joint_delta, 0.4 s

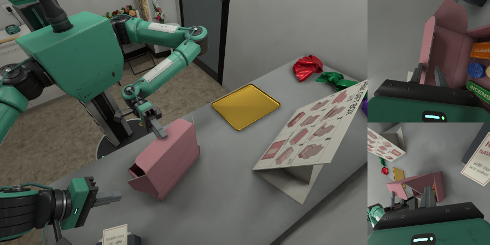R joints 70 58 -56 93 -73 74 -144, 655 -284 206, 22 64 -74, -2 -75 -66, 0. L joints 89 17 -100 115 6 -82 10, 629 -66 211, 95 -24 -21, -22 0 -98, 32. Torso joints 545. Base. Camera 933 -254 695, -46 44 -77, 77 63 -9

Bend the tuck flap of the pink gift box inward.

R500500500500500500500501 L488500495491495511502499 B500500500
